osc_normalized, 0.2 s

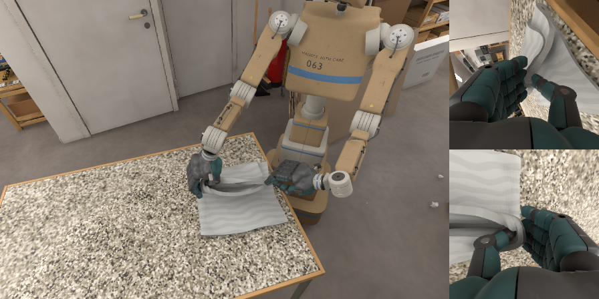R 717 -376 145, 18 -23 -96, 49 -82 29, 0, tips 0 -20 179, 43 4 182, 14 4 182, -14 4 182, -43 4 182. L 577 -93 149, -17 -87 -46, 23 42 -88, 2, tips 0 24 179, 43 -3 183, 14 -3 183, -14 -3 183, -43 -3 183. Camera 1260 -39 1049, -63 -25 -74, -35 94 -3

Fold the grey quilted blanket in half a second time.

[0.050, 0.027, 0.192, -0.024, -0.019, -0.051, 1.00, 0.000, 0.000, 0.000, 0.000, 0.000, 0.000, 0.000, 0.000, 0.000, 0.000, 0.000, 0.000, 0.000, 0.000, 0.000, 0.034, 0.018, 0.212, -0.012, -0.084, -0.041, 1.00, 0.000, 0.000, 0.000, 0.000, 0.000, 0.000, 0.000, 0.000, 0.000, 0.000, 0.000, 0.000, 0.000, 0.000, 0.000]
